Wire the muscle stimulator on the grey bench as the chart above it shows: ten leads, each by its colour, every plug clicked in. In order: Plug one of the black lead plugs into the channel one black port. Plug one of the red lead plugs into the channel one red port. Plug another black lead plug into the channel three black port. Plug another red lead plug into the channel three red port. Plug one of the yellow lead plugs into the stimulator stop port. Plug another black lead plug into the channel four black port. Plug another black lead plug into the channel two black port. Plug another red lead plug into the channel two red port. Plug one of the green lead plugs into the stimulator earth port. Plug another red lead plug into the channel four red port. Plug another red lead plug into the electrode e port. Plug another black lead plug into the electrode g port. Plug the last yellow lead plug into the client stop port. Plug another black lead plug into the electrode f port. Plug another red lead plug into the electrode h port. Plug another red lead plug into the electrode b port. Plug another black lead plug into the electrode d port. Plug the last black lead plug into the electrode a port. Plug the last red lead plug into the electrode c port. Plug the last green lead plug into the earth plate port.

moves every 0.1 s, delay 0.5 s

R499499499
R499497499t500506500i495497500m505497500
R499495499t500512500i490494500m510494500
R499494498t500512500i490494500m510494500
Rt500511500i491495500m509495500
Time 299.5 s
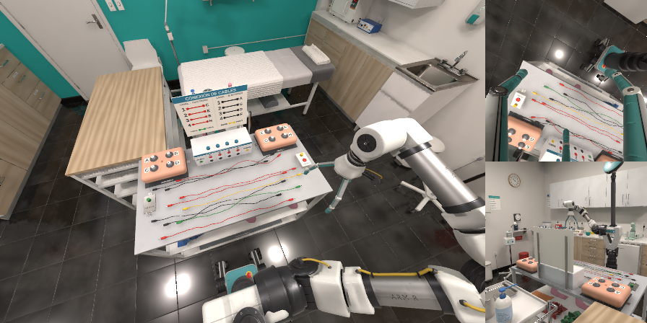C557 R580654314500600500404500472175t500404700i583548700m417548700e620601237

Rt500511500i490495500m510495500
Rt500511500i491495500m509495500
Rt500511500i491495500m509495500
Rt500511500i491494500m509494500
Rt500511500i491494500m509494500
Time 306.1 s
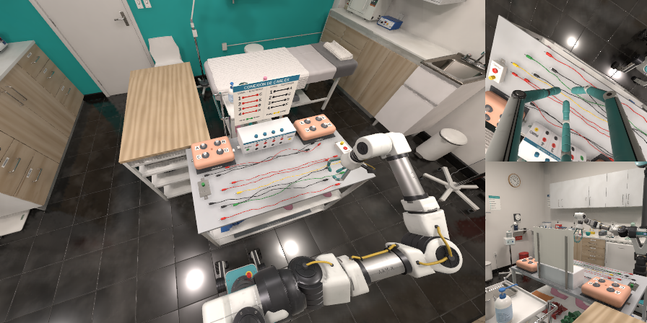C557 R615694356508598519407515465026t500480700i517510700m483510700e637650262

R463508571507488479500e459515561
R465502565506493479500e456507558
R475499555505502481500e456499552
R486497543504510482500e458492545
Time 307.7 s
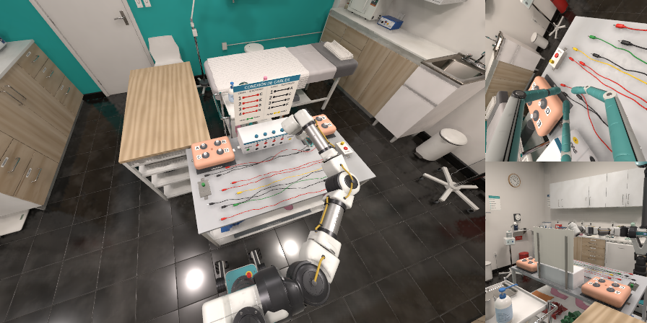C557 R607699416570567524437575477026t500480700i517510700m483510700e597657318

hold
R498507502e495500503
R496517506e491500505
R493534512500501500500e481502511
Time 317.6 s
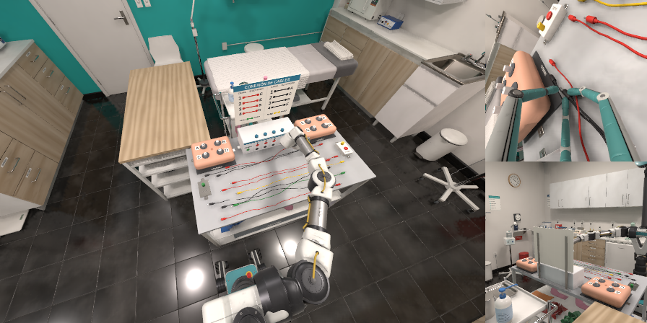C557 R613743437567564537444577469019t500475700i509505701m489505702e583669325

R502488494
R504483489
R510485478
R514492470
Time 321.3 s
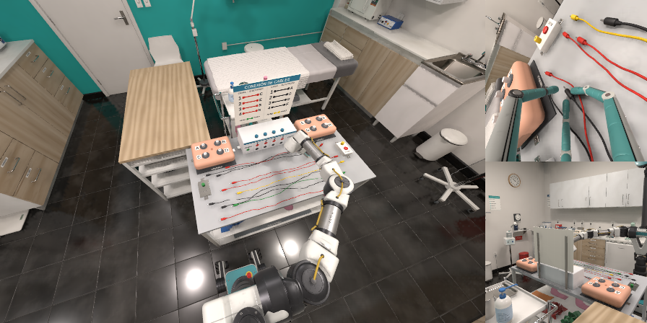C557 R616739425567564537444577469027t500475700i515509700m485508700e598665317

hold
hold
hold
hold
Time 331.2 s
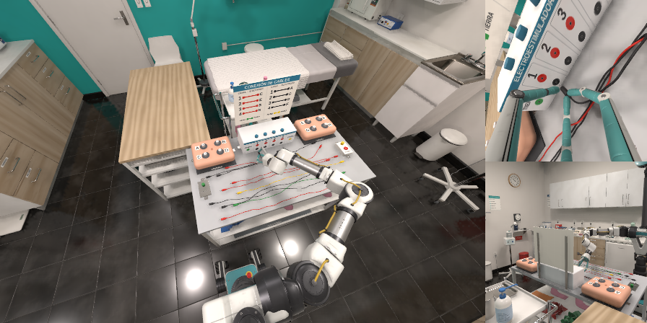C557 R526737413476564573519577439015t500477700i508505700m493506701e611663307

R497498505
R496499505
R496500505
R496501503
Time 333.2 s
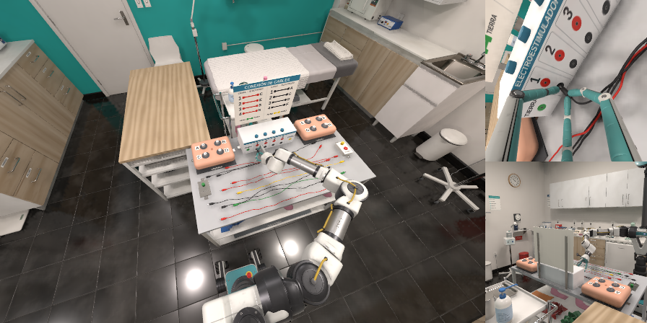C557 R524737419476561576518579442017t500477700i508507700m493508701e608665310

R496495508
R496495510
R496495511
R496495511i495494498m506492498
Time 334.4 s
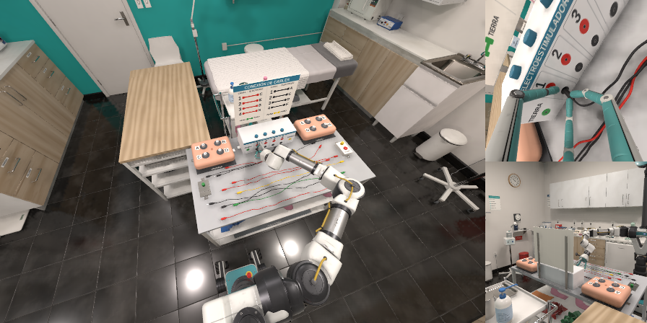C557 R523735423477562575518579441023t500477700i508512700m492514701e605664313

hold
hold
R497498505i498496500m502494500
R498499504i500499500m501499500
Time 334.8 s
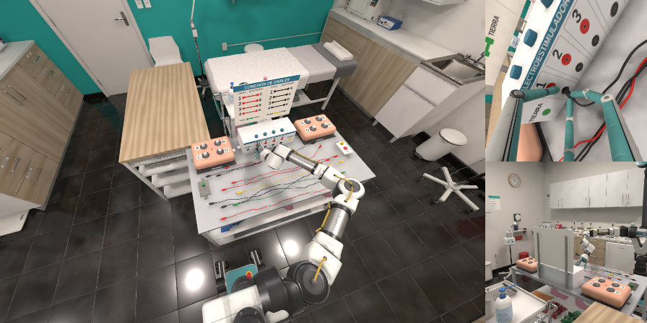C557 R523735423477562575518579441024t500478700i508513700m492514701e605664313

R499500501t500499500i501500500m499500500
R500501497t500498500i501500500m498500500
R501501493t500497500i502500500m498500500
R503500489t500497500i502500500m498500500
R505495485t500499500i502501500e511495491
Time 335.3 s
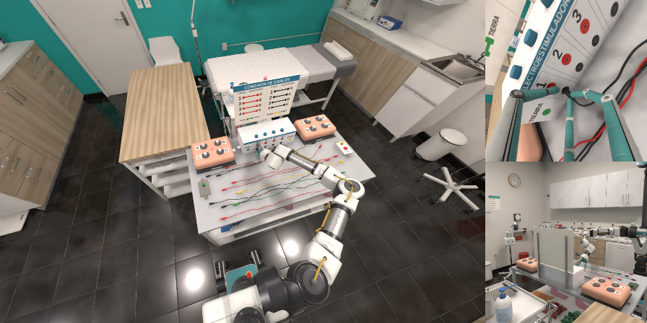C557 R523735423477561575518579441025t500478700i508514700m492515701e605664313

R507488482t500502500i503500500m497499500
R512477480500503500500t500504500i505498500m493498499
R518468480500506500500t500505500i505497500m494496499
R529462483499511500500i503497500m496496499
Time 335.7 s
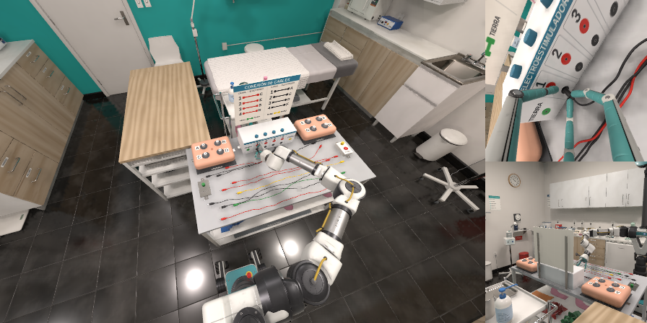C557 R524736421476561576518579442028t500475700i510514700m490516701e607665311

R541460487499515500500
R551466492499518500500
R557472497499519500500i500499500m500499500
R562480501499519500500e515494482
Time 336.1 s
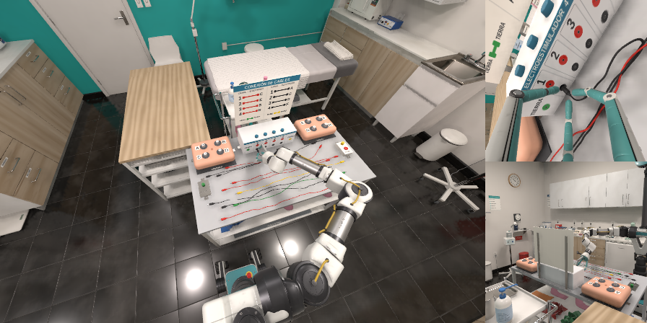C557 R528730415478560577517580442028t500479700i515512700m484513700e612662306

R565485504499520500500
R566490507499520500500
R566494508499520500500
R566499510499520500500
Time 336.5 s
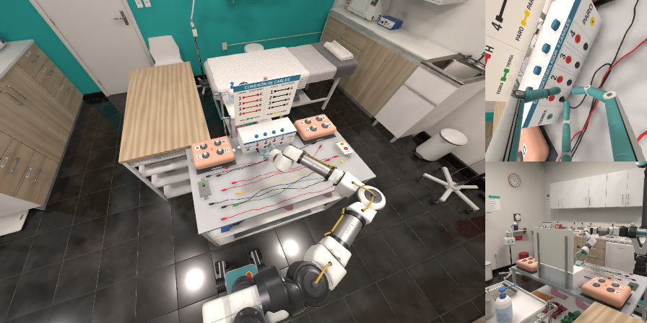C557 R544719413492561579505579439027t500480700i516510700m483510700e618659300

R566502511499520500500
R566505512499520499500e500500500
R565509512499520499500e497500504
R565512513499520499500e496501505
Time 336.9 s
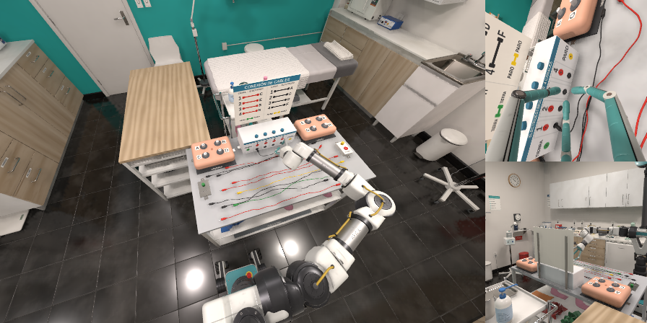C557 R566715415509562578491578438027t500480700i516510700m483510700e622658295

R564515514500520500500e494503508
R563518514500520500500
R560522513499519500500
R556524513499517500500
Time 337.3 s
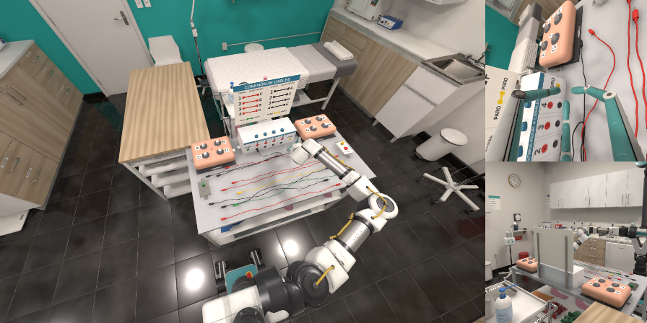C557 R589718419526563573478577441027t500480700i516510700m483510700e622658294

R551524512500515500500
R544524509500511499500
R536522507500507499500
R526517504
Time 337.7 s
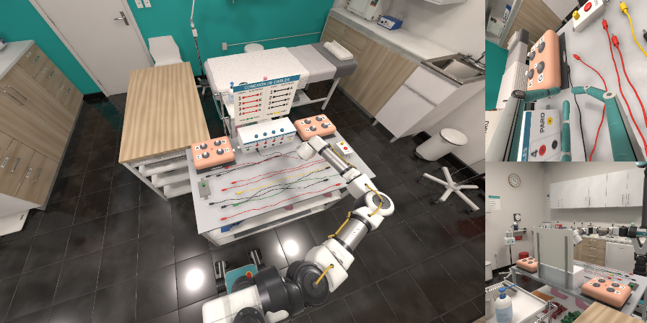C557 R611724424541564565465577446027t500480700i516510700m483510700e620660297

R517512502
R508506501
hold
R500499499
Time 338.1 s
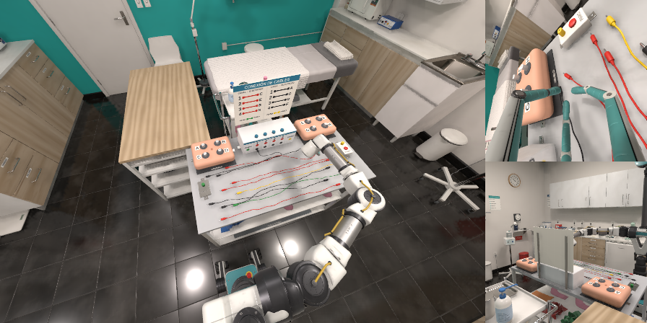C557 R627732427550565558458576451027t500480700i516510700m483510700e616662301

hold
hold
hold
hold
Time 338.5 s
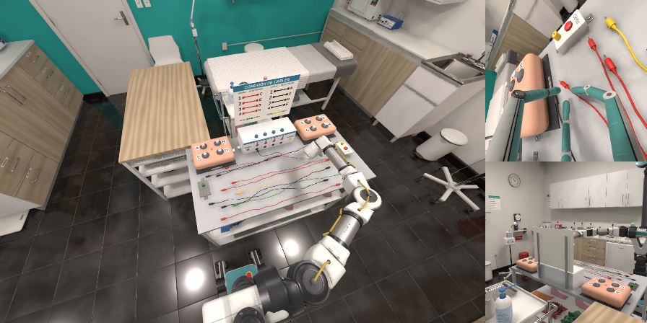C557 R632736428551564557458577452027t500480700i516510700m483510700e615664302

hold
hold
Rt500498500i496497500m504497500
hold
Ri496497500m505497500
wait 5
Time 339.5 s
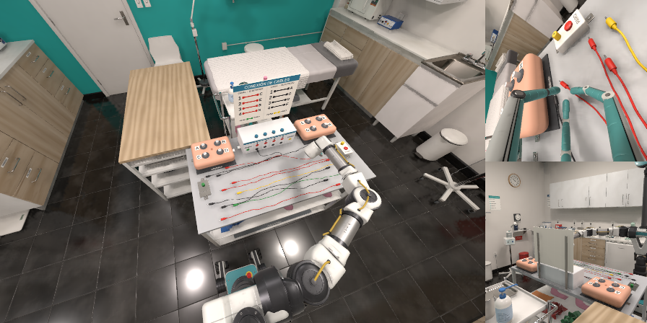C557 R632736428551564557458577452022t500478700i513507700m487507700e616664302

hold
R502500501500499500500
R505502505500498500500
R511506510500497500500
R516508514501495500500
R517510514501495500500
R514510511501496500500
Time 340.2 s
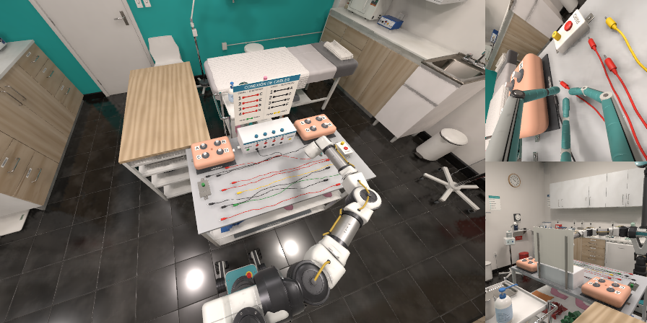C557 R632736428551564557458577452020t500478700i512506700m489506700e616664302

R508510507
R503509504
R501507501500499500500
R500505499
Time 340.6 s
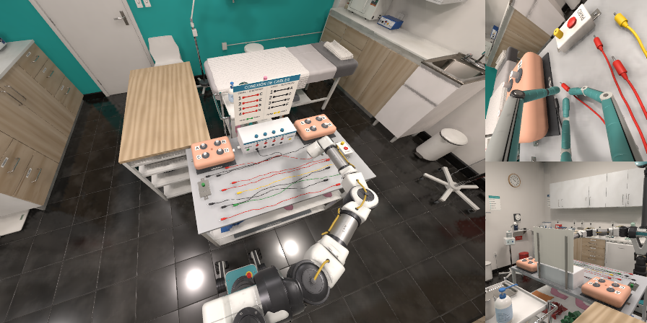C557 R636739433548564559460576450020t500478700i512506700m489506700e614665303

hold
Ri500502500m500502500
Ri499503500m499504500
Ri499505500m499505500
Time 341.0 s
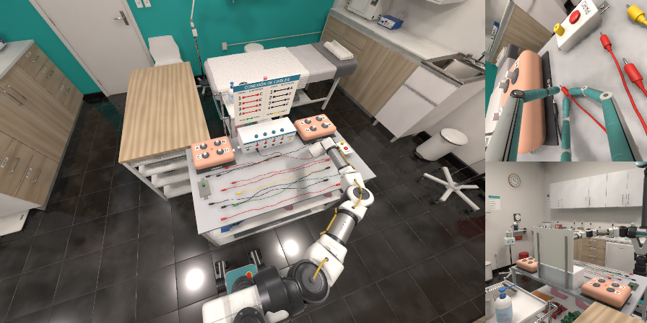C557 R639743435547564561461577449020t500478700i512506700m489506700e612667305

Ri499506500m499507500
Ri500506501
Ri501506501m499507501
R499499498
hold
R499499498
hold
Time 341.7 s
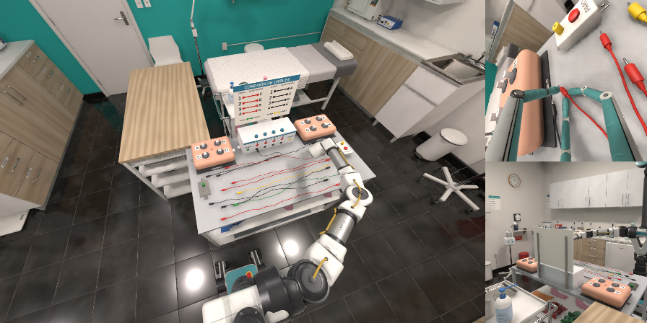C557 R639743436547564561461577449019t500478700i511507699m489507699e612668306

hold
Ri498497501m502497501
hold
Ri498496501m502496501
Ri498498501m502498501
Ri496499501m503499501
Ri494500499m505501500
Ri492501498m507501499
Ri492502498m510501498
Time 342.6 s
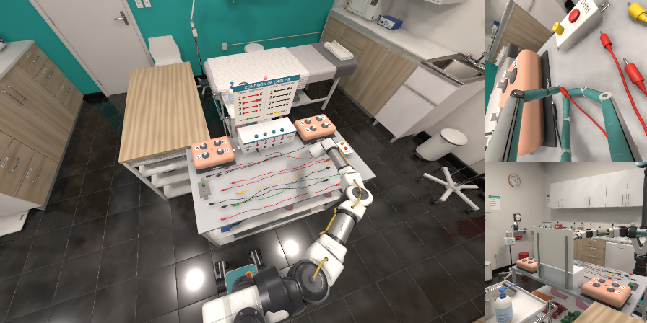C557 R639743435547564561461577449016t500478700i509504700m490504700e612668305

Ri493502498m510501497
hold
Rm508501498
hold
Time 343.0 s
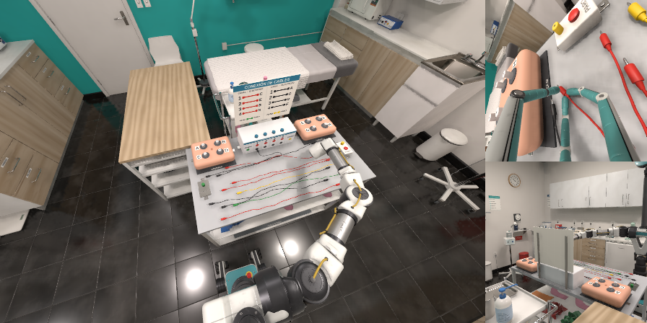C557 R639744435547564561461576449014t500478700i508503701m491503701e612668305

hold
R499496498
R497492498
R490481496500499500500e502492498
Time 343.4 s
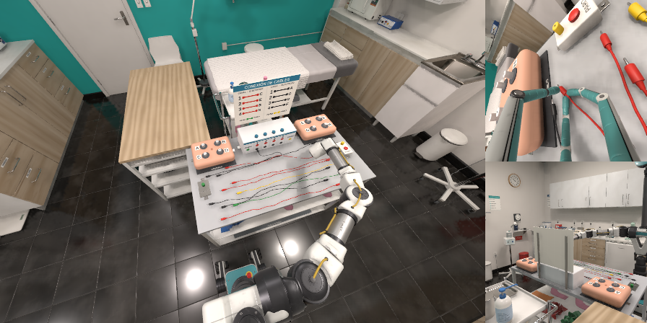C557 R639743435547564561461577449014t500478700i508504701m492504701e612668305

R482470493500498500500
R477465490500497500500
R475468489500495500500
R481477491
hold
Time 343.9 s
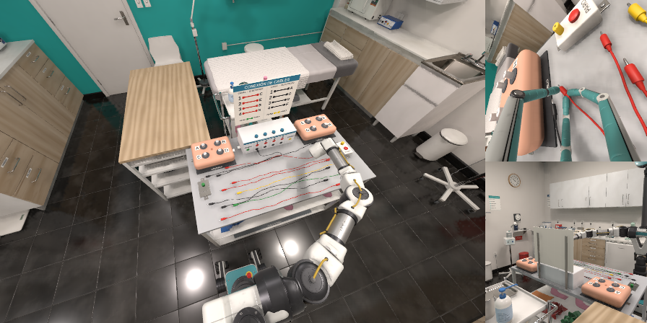C557 R638742435547564561461576449015t500478700i508505701m492505701e613667305

hold
hold
hold
hold
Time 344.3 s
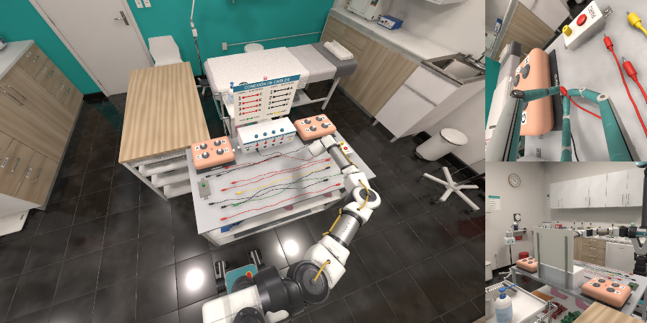C557 R632733433544564563463577447015t500478700i508505701m492506701e617662301

hold
hold
R493495497500498500500
R486490494500496500500
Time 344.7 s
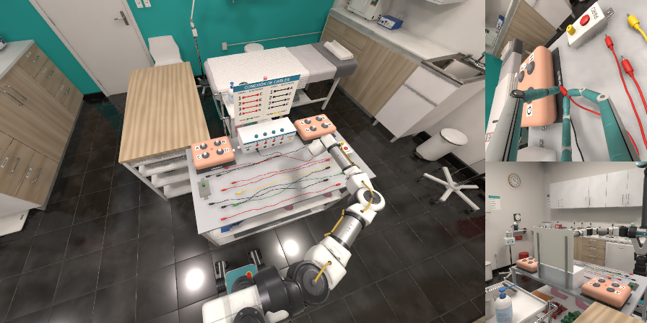C557 R630731432543564563464576447015t500478700i508505701m492506701e617662300

R473482490500492500500
R461476486500488500500
R450473483500485500500
R444473481500483500500
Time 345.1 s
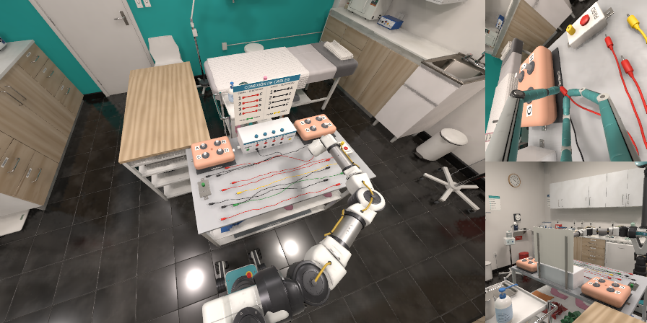C557 R630731432543564563464576447015t500478700i508505701m492506701e617662300

R439475481500482500500
R437477481500482500500e507495490
R436479481500482500500e504495494
R435482481500482500500e504496494
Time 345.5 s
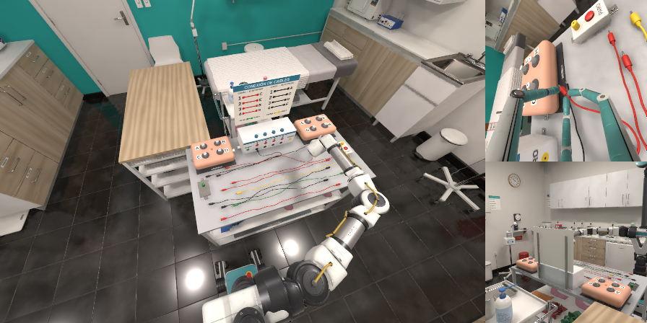C557 R621726430537564567469576444015t500478700i508505701m492506701e621661295

R435485482500482500500e502498497
R434488482500482501500e500498500
R433491483500482501500
R433493484500482500500
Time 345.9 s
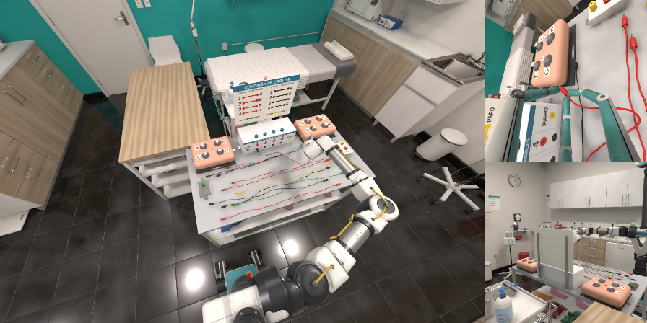C557 R600718424523564573481577439015t500478700i508505701m492506701e624659291

R433497485500482500500
R433500486500482500500
R433505488500482500500
R434510490500482500500e486501518
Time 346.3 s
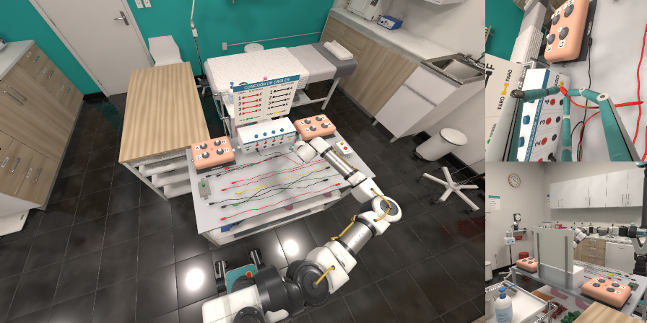C557 R578714419508564576493577436015t500478700i508505701m492506701e624658292

R438516493500484500500
R443520496500487501500
R453523499500490501500
R462524501
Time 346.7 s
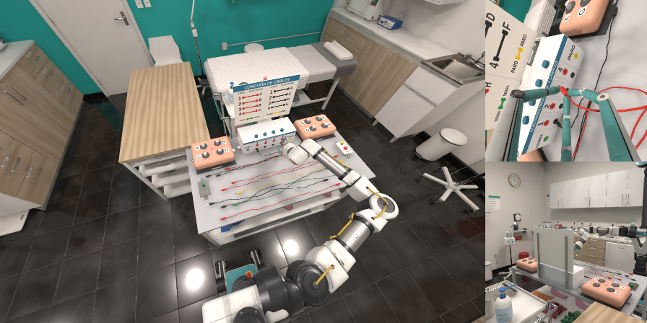C557 R555713415493564576506577436015t500478700i508505701m492506701e621659295

R474520501
R483514501500498500500
R491508500
hold
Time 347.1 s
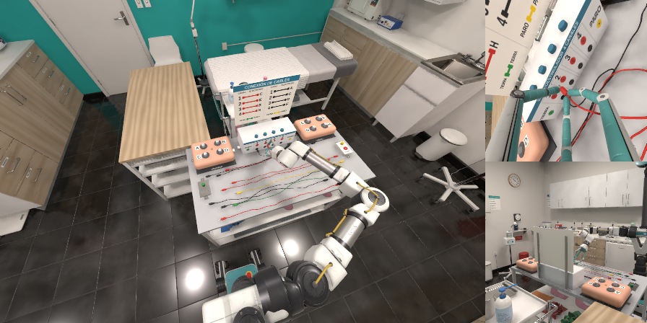C557 R535719413480564574517577438015t500478700i508505701m492506701e616660302

hold
hold
hold
hold
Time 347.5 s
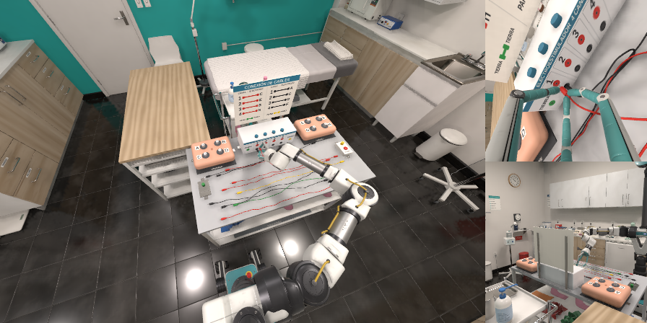C557 R526726413477564573519577439015t500478700i508505701m492506701e612662306

hold
hold
hold
hold
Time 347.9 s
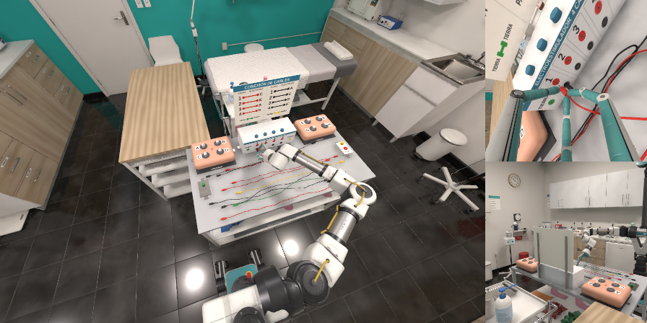C557 R526726414476564573520577439015t500478700i508505701m492506701e612662306

hold
hold
hold
hold
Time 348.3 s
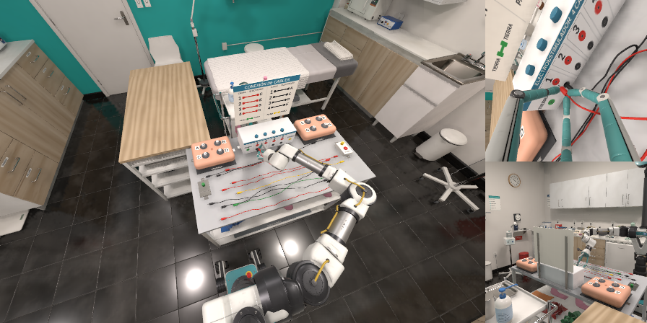C557 R526726414476564573520577439015t500478700i508505701m492506701e612662306

R499497500498500499500
R499495502495499498500
R499494504493499498500
R499494506493499498500
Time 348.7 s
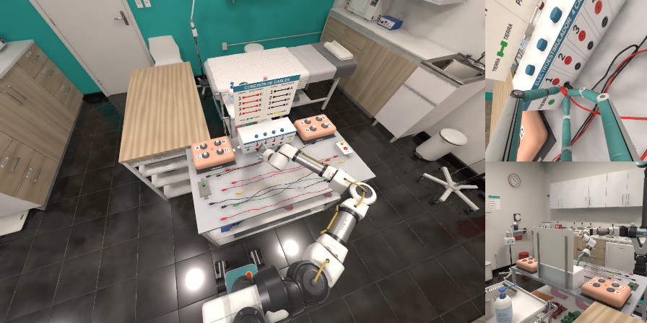C557 R526726414476564573520577439015t500478700i508505701m492506701e612662306

R498495506495499498500
R497497506497499499500e492496507
R496499505
R496500504
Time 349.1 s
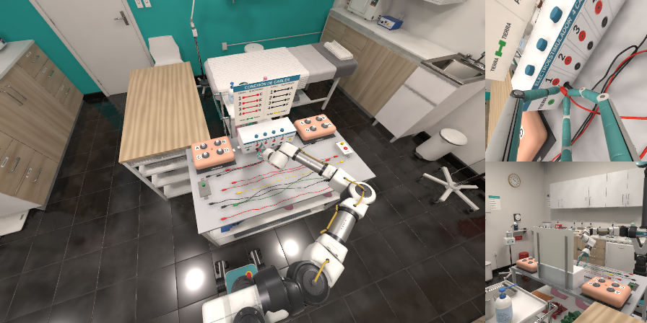C557 R526726414477568570521574436015t500478700i508505701m492506701e611661308

R497502503
R496502502
R497502502
R497500503
